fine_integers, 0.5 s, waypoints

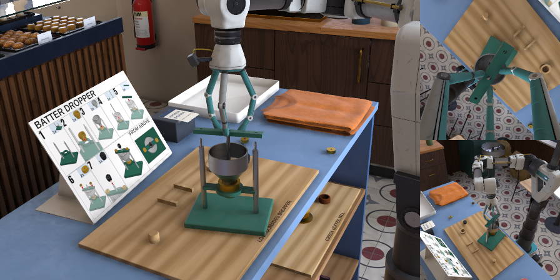R 462 16 247, -6 12 -99, 42 -90 -13, 39, tips 0 -19 197, 25 15 200, -25 15 200. Base. Camera -232 905 765, 58 -69 -43, -78 -63 -5
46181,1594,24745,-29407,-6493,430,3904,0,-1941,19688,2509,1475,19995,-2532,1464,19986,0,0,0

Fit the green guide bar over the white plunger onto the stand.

46004,1944,22902,-30668,-6779,-41,2420,0,-994,19416,2432,724,19877,-2409,717,19889,-1,-2,-1
